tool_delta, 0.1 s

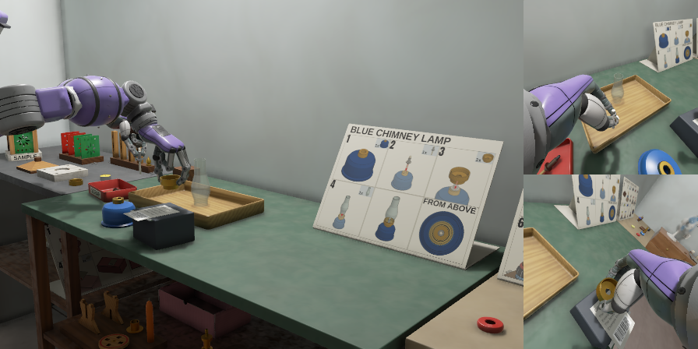R -225 331 1400, 2 100 2, 90 -1 -44, 44, tips 15 15 124, 24 74 125, 6 75 125, -11 43 56. L -354 312 1639, 29 85 -44, -83 -1 -56, 0, tips 16 -35 124, 16 -55 125, 7 -45 63, -10 -43 56. Base. Camera 482, 0 22 97, 100 0 0

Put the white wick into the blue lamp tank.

R500500499500500500485t500513498i499494499m500493498r500500500 L526539525497500504500t501490497i502510497r500500500 B500500500
